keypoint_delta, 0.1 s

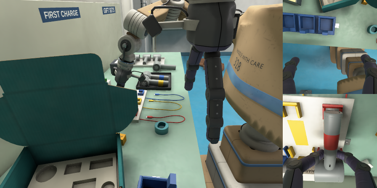R -118 336 601, -31 95 5, -15 0 -99, 19, tips 0 -17 145, 0 18 146. L 88 146 238, 0 100 0, 4 0 100, 126, tips 0 75 146, 0 -74 147. Base. Camera 419, -2 47 88, 100 5 0

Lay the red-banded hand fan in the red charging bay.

R501500501497499485502499514t500531483i500455469 L500500500500500500500500500 B500500500
